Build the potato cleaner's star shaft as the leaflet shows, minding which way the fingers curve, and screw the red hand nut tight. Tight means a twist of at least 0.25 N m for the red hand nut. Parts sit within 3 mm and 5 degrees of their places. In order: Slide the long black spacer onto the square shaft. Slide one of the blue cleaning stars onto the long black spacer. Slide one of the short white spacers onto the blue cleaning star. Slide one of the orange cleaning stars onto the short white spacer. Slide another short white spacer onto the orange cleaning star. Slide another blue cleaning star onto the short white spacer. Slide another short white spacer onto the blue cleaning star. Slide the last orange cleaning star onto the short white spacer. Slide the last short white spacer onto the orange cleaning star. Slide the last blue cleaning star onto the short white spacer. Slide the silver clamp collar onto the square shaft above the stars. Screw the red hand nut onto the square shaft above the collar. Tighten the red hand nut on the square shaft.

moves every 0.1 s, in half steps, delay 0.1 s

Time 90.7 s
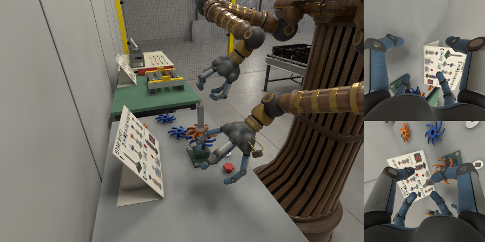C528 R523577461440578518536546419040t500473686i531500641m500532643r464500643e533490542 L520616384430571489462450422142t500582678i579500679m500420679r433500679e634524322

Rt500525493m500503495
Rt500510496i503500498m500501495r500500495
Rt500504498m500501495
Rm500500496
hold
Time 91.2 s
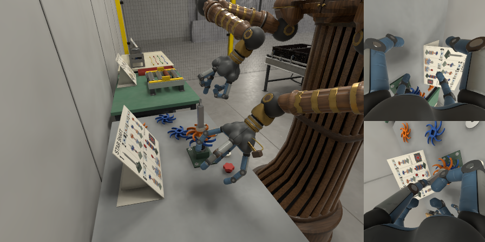C528 R523577461440578518536546419015t500500679i534500632m500534632r465500633e533490542 L520616384430571489462450422142t500582678i579500679m500420679r433500679e634524322

Rt500488504r506500502
Rt500486505
Rt500486504r502500504
Rt500486504r499500505
Rt500486503r498500506
Rt500486502r498500505
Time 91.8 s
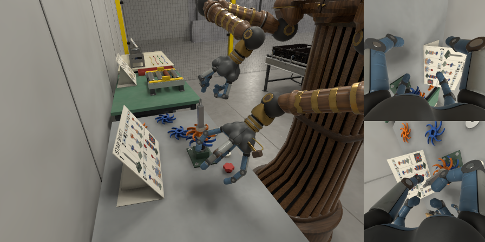C528 R523577461440578518536546419035t500479685i534500632m500534632r469500638e533490542 L520616384430571489462450422142t500582678i579500679m500420679r433500679e634524322

Rt500486502r498500505
Rt500486501r498500505
Rt500486501r498500505
Rt500486500r498500505
Rt500486499r497500505
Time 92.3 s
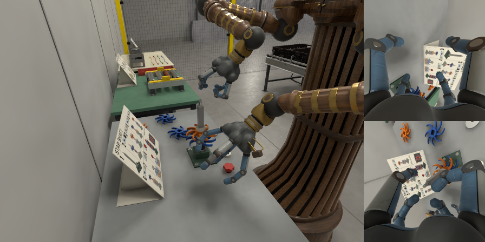C528 R523577461440578518536546419058t500457688i534500632m500534632r466500646e533490542 L520616384430571489462450422142t500582678i579500679m500420679r433500679e634524322

Rt500486499r497500505
Rt500486498r497500505
R502500507t500487497r497500505
R502506525t500487497r497500505
R503514548500498498500t500488496r497500505
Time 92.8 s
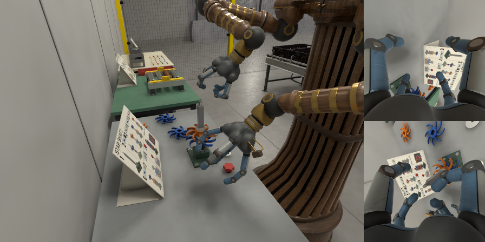C528 R523577462440578518536546419080t500434685i534500632m500534632r461500655e533490544 L520616384430571489462450422142t500582678i579500679m500420679r433500679e634524322

R503526575499496498500t500494497r497500504e498506569
R500538595499496496500t500500497r497500504e501508591
R490548609499496496500t500505498r496500504e505516608
R483556615498496493500t500507498r496500504e512522622
R474560615498494491500t500504499r496500504e521524628
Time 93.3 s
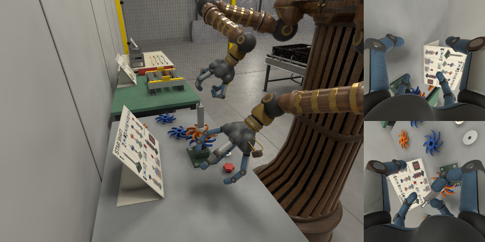C528 R522588485442580515540545420085t500430680i534500632m500534632r456500662e535493570 L520616384430571489462450422142t500582678i579500679m500420679r433500679e634524322

R469564612498494491500r497500504e528526624
R462566606498494493500r496500504e535524621
R457566603498494493500r496500504e539528610
R451568599498494491500r496499504e543530605
R446570596498492491500r496499504e544530593
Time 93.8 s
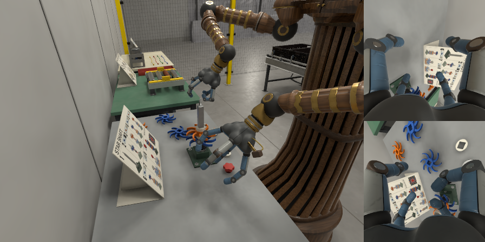C528 R511606514447584510548540422082t500433679i534500632m500534632r450500668e544500601 L520616384430571489462450422142t500582678i579500679m500420679r433500679e635524322

R441572593498492493500r496500503e541530578
R438574588498494493500r495500503e535532562
R432574585498494493500r495500503e528534548
R431572582498494493500r495500503e523534541
R431572582498494493500r495500503e517536531
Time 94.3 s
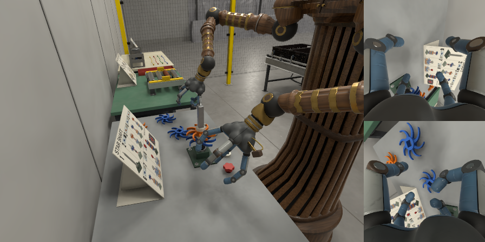C528 R494627538454588506556534425082t500433679i534500632m500534632r442500674e554508618 L520616384430571489462450422142t500582678i579500679m500420679r433500679e634524322

R429572580497496495500r495500503e510536519
R438564571497496497500r495500503e504534509
R448554562499498498500r495500502
R462538546r496500502
R476526531500500500500
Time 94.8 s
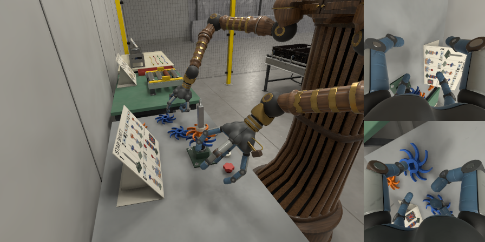C528 R478645557458591502561530426082t500433679i534500632m500534632r434500678e556516621 L520616384430571489462450422142t500582678i579500679m500420679r433500679e634524322

R488510516
R497500503
hold
hold
hold
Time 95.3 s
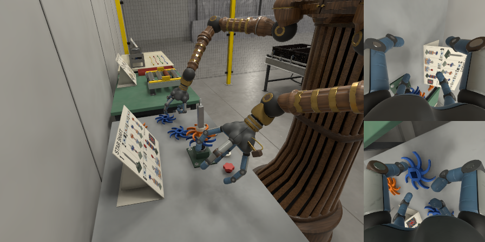C528 R475648560458591502561530426082t500433679i534500632m500534632r432500679e556517621 L520616384430571489462450422142t500582678i579500679m500420679r433500679e634524322

hold
R500498498
R501498496
hold
hold
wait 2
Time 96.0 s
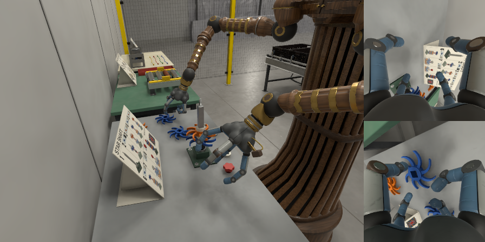C528 R475648560458591502561530426082t500433679i534500632m500534632r432500679e555517621 L520616384430571489462450422142t500582678i579500679m500420679r433500679e634524322

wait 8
R489522502500498500500e495528497
R481544502e498568501 Le496500499
R483556502e497576497
R491558502498500501500e496562493
R498548500
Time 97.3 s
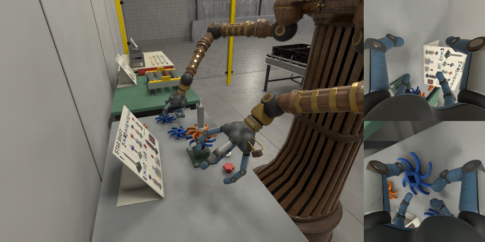C528 R471659560458591501562529427082t500433679i534500632m500534632r432500679e555530621 L520616384430571489462450422142t500582678i579500679m500420679r433500679e634524322

R502534500
R504518501
hold
R502498500
hold
Rt500514500r513500500
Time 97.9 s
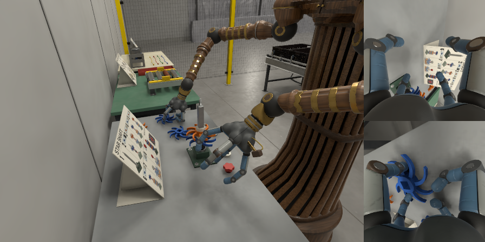C528 R472664560458591501561530427082t500433679i534500632m500534632r432500679e555535621 L520616384430571489462450422142t500582678i579500679m500420679r433500679e635524322

Rt500515500
Rr513500500
Rt500510498r514500498
Rt500512497r515499497
Rt500513497r516497496
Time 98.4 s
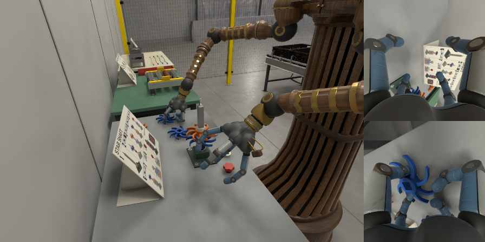C528 R471664560458591501561530427068t500446679i534500632m500534632r444502680e555534621 L520616384430571489462450422142t500582678i579500679m500420679r433500679e634524322

Rt500513497r517494496
Rt500511497r517491496
Rt500509497r516488496
hold
hold
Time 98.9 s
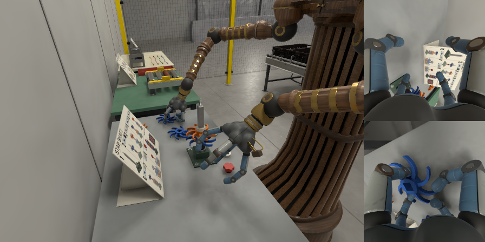C528 R471664560458591501561530427066t500449679i534500632m500534632r445503679e555534621 L520616384430571489462450422142t500582678i579500679m500420679r433500679e634524322

R502478499
R503452497
R508424483
R519408463
R526396443e489428485
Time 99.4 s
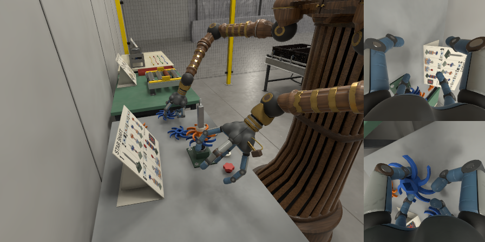C528 R473650556457590501561530427066t500449679i534500632m500534632r446502679e556524622 L520616384430571489462450422142t500582678i579500679m500420679r433500679e635524322

R532394427
R537398416
R540402411
R542406409e475440457
R541406407
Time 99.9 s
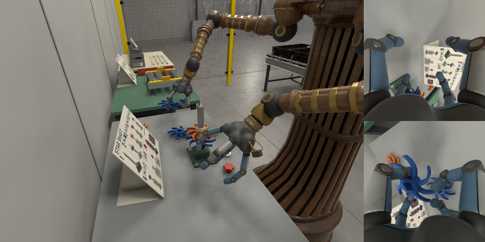C528 R483623534457590501561530427066t500449679i534500632m500534632r446502679e552506615 L520616384430571489462450422142t500582678i579500679m500420679r433500679e635524322

R541410405
R544414402502500499500e472450438
R545414400e472448429
R547416398e474454430
R547420398e471488442
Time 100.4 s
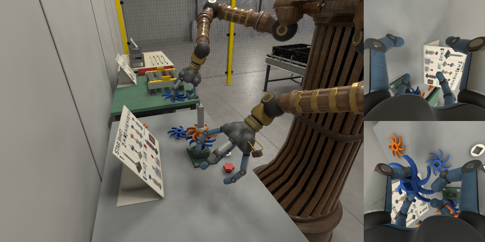C528 R495599508457590502561531427066t500449679i534500632m500534632r446502679e546492599 L520616384430571489462450422142t500582678i579500679m500420679r433500679e634524322

R548424396e466504434
R548430396e469490425
R550434393e470486411
R553440389e464516409
R554448386500498500500
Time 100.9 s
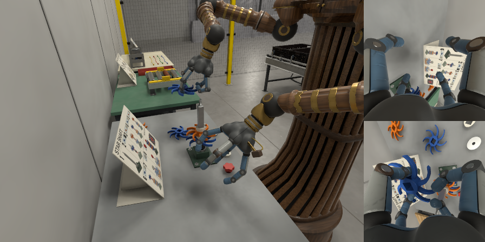C528 R508581479458591502561530427066t500449679i534500632m500534632r446502679e537491578 L520616384430571489462450422142t500582678i579500679m500420679r433500679e634524322

R554464386
R556476386e480500376
R552490395e487504382
R547500408e493508400
R536508435e497510425
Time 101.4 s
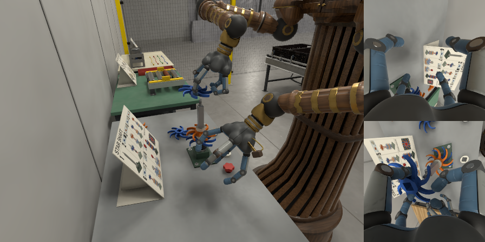C528 R521576449458591503561531427066t500449679i534500632m500534632r446502679e533492548 L520616384430571489462450422142t500582678i579500679m500420679r433500679e634524322

R524508459
R512502482
hold
hold
hold
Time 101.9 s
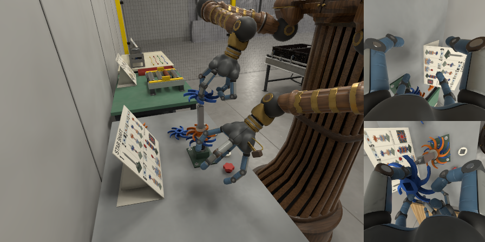C528 R524577443458591502562530427066t500449679i534500632m500534632r446502679e532493541 L520616384430571489462450422142t500582678i579500679m500420679r433500679e634524322

hold
hold
R501498504
hold
hold
hold
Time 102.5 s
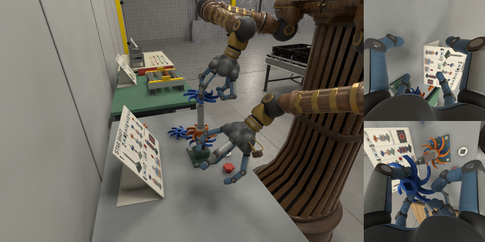C528 R524577443458591502562530427066t500449679i534500632m500534632r446502679e532493541 L520616384430571489462450422142t500582678i579500679m500420679r433500679e634524322

R502498525499502498500
R503496546
R501500556498504493500
R500506551496506491500e498510551
R501518531496506491500e496516532
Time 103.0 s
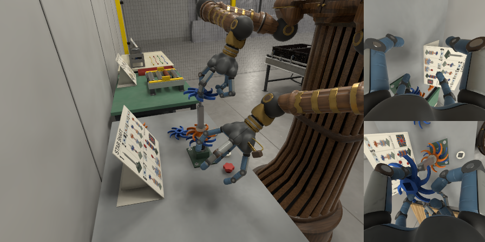C528 R524578452461592502561527425066t500449679i534500632m500534632r446502679e532494553 L520616384430571489462450422142t500582678i579500679m500420679r433500679e634524322

R502528511498504493500e493524511
R501534502e493524502
R501532502
R503528505
R503524505
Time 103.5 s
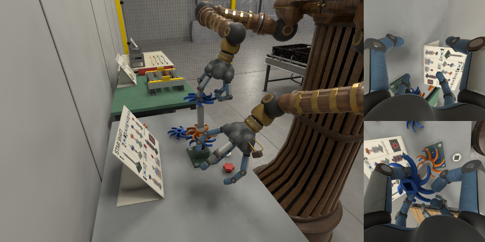C528 R524586454465594501560523424066t500449679i534500632m500534632r446502679e531499554 L520616384430571489462450422142t500582678i579500679m500420679r433500679e634524322

R503524503
R501522502
R501524502
R501534502
R501554502e493530494
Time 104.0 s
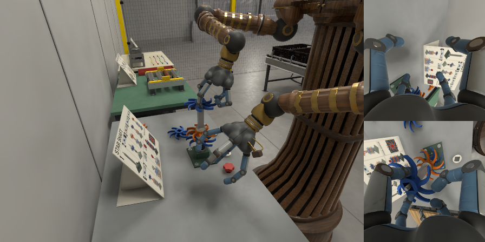C528 R525593454465594501560523424066t500449679i534500632m500534632r446502679e530504553 L520616384430571489462450422142t500582678i579500679m500420679r433500679e634524322

R501570502e493540488
R503580503e492548490
R503580503t500497501r503496500e493552486
R501564502t500496501r505494499e496542493
R501546502t500496501r506492499e498532493
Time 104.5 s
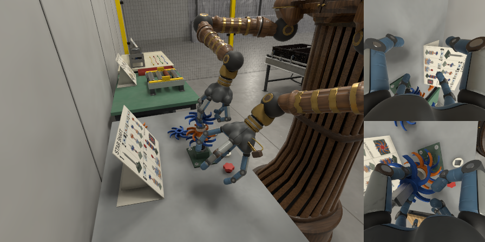C528 R525613454465594501560523424067t500447679i534500632m500534632r445502679e528515550 L520616384430571489462450422142t500582678i579500679m500420679r433500679e634524322

R501524504r509491498
Rt500499500r511491497
Rt500502500r513491496
hold
Rt500485500r487500500
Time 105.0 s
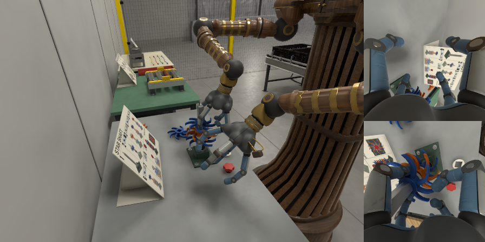C528 R525618454465594501560523424069t500445679i534500632m500534632r446500679e528518549 L520616384430571489462450422142t500582678i579500679m500420679r433500679e634524322

Rt500479499r486500501
Rt500478499r484499501
Rt500478497r483497501
Rt500488499r483494501
Rt500503501r483491500
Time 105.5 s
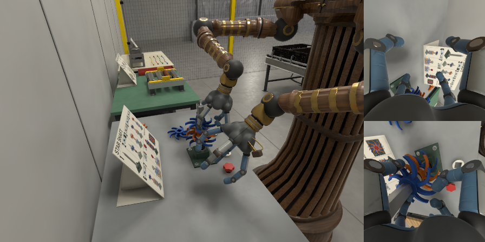C528 R525618454465594501561523424098t500417677i534500632m500534632r436503679e528518550 L520616384430571489462450422142t500582678i579500679m500420679r433500679e634524322

R498498501498502500500t500514502r483489500
Rt500515501r483488499
Rr483488499
Rt500511500r483489499
Rt500511500
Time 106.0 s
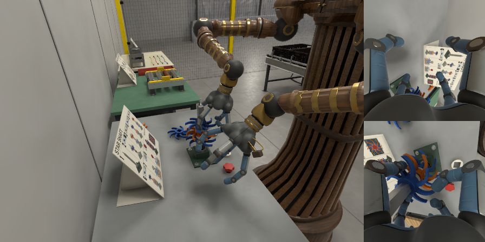C528 R526618454466594500561523424084t500430679i534500632m500534632r434499679e528518550 L520616384430571489462450422142t500582678i579500679m500420679r433500679e634524322

Rt500510500r483491499
Rt500503501r483492500
Rt500495501r483493500 Lt500489502i486500500m500513500r505500500
Rt500492500r483494500 Lt500483502i484500500m500517500
Rt500491499 Lt500484501i485500500m500516500
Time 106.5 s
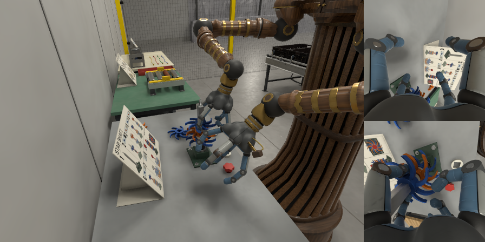C528 R526619454466594500561522424076t500438680i534500632m500534632r434499679e528518550 L520616384430571489462450422129t500575679i572500679m500427679r435500679e634524322

Rt500489498r483495500 Li487500500m500514500
Rt500489498 Li488500500m500513500
Rt500493499 Li491500500
Rt500502501r483495500 Lt500499500
Rt500507502
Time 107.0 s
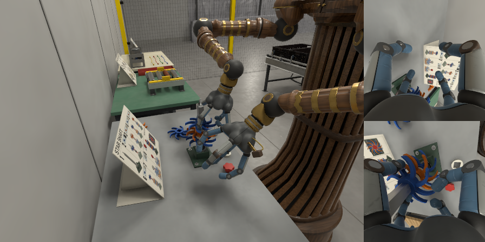C528 R526618454466594500561523424090t500424678i534500632m500534632r434500679e528518550 L520616384430571489462450422096t500563679i554500679m500447679r438500679e634524322

Rt500507501r483494500
Rt500508501
Rt500508500
Rt500508500r483493500
Rt500504500r483492500
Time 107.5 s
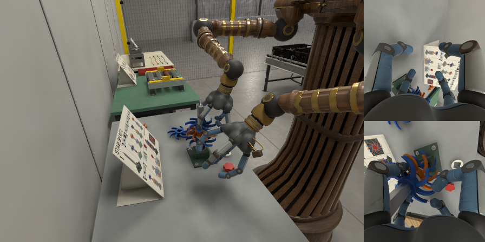C528 R526618454466594500561523424078t500437680i534500632m500534632r434500679e528518550 L520616384430571489462450422095t500562679i553500679m500448679r438500679e634524322

R494494501t500498500
R498480500t500491499 L501498502
R502462500t500486499r484492499
R502446500t500493500
R497434503500502500500t500501500r496496499e505458503
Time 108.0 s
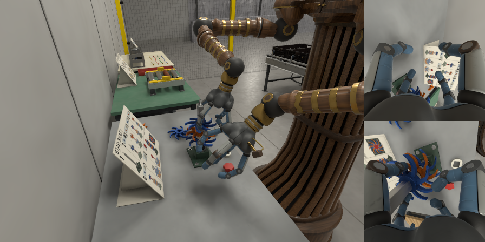C528 R526614454465594500561523424087t500428679i534500632m500534632r422494679e528515551 L520616384430571489462450422095t500562679i553500679m500448679r438500679e634524322

R489418503502500500500t500505500r509505500
R476404505t500504500r512507500 L505496505
R453398507500498502500r510506500e510444527 L513492522500506500500
R431402512t500501500 L524490547500512500500
R409416521500498502500 L536486572500520502500
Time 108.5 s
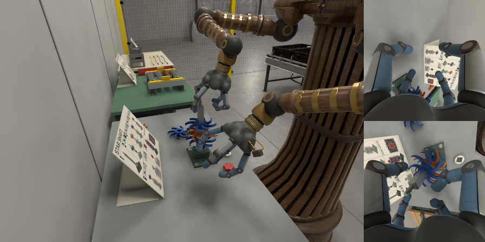C528 R518590455464593500561524424082t500432679i534500632m500534632r431500679e531500557 L522615387430571491459450423095t500562679i553500679m500448679r438500679e634523322

R394438530501496502500e508480535 L545484595500530502500
R383466542501496502500e506494536 L550482609500540500500
R381490552e503510538 L554484620500546500500
R387518561499498504500e500528541 L553488624500550500500
R393536569499496506500e500536543 L548490625502554500500
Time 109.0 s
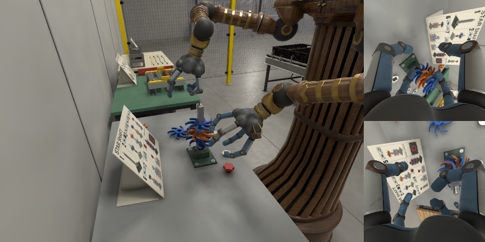C528 R488579465464593500563525426082t500432679i534500632m500534632r432500679e532499568 L534611415430570515437449441095t500562679i553500679m500448679r438500679e631519323

R402552573499496506500e500542543 L545494628502554500500
R411562577501496504500e500548541 L543498630502554500500
R421572582501496504500e502550542 L539502631502552500500
R428578584499496504500e503552540 L533508629502548500500
R437582584499496506500e505556540 L526514632502542500500
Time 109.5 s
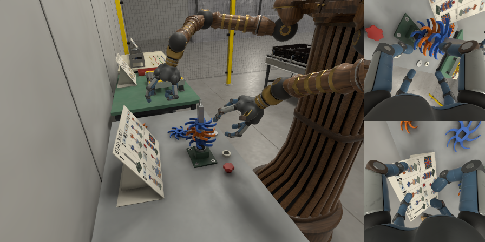C528 R462595485462592499565527429082t500432679i534500632m500534632r432500679e533510580 L546611451444569546417449477095t500562679i553500679m500448679r438500679e612515332

R443586585e506558536 L519520634500534500500
R446590586501496504500e508558535 L511528634500520500500
R448588586501496504500e509562533 L499536631
R451590585499496504500e510564527 L490546627
R453592583e511564523 L479554620
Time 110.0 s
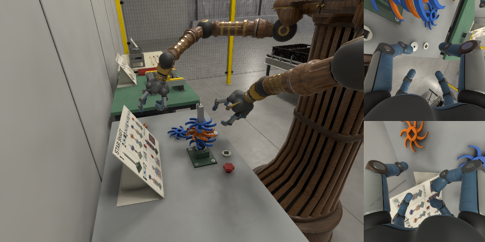C528 R446619508460592498567528432082t500432679i534500632m500534632r432500679e536525590 L549619487455569557414449495095t500562679i553500679m500448679r438500679e582532355

R453592583501498504500e507566512 L467562613
R452590579501498504500e509566506 L456564605
R455580569501498504500e507562498 L452564587
R459568560501498504500e504556491 L453556569
R469548544e501544486 L462542548
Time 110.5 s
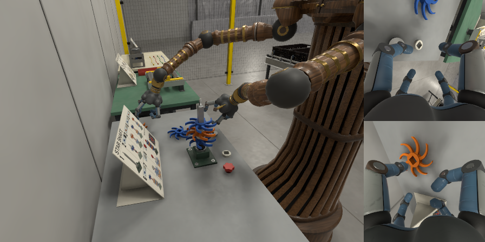C528 R432642530458591497569529433082t500432679i534500632m500534632r432500679e538540592 L538636516455569556414449495095t500562679i553500679m500448679r438500679e567550381

R481534528e498532483 L474528531
R491516510 L487512513
R500504500
hold
hold
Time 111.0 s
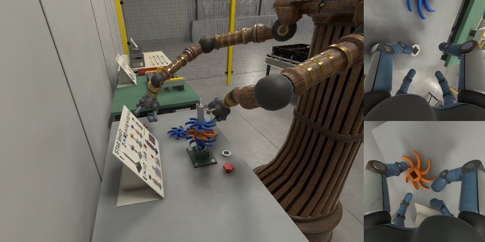C528 R427648535457590497568530434082t500432679i534500632m500534632r432500679e538544591 L533642522455569557414448495095t500562679i553500679m500448679r438500679e566553386

hold
hold
R503498497 L501498496
R503496495 L501498494
R503496495
hold
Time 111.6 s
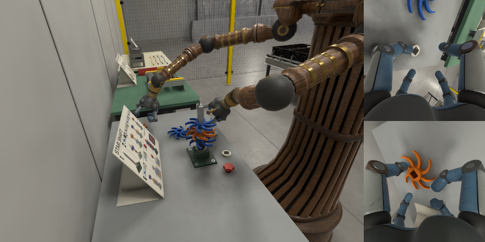C528 R427648535457590497568530434082t500432679i534500632m500534632r432500679e538544591 L533642522455569557415448494095t500562679i553500679m500448679r438500679e566553386

hold
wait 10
L494512509
L485526519
L481534528
L477536529500500498500
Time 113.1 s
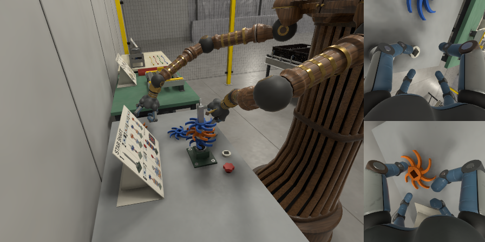C528 R427648535457590497568530434082t500432679i534500632m500534632r432500679e538544591 L530646525455569557414449495095t500562679i553500679m500448679r438500679e565556390

L479534526
L485528521502500500500
L488522516
L491516512
L496510507
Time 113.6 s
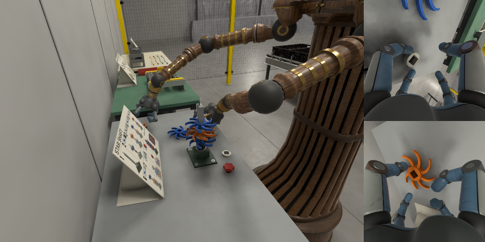C528 R427648535457590497568530434082t500432679i534500632m500534632r432500679e538544591 L525654531455569557414449494095t500562679i553500679m500448679r438500679e564561397

hold
hold
Li500499500
Li491499501m500510500
Li491500501
Li491500500m500510500
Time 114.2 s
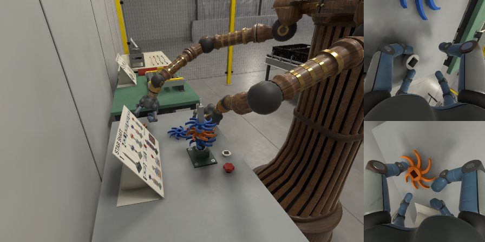C528 R427649535457590497568530434082t500432679i534500632m500534632r432500679e538544591 L524655532455569557414449494090t500562679i548500680m500453679r438500679e565562398

Li491500499m500508499
Li489500499m500511499
Li489499498m502511498
Li488496497m504512497
Li486493496m508513496
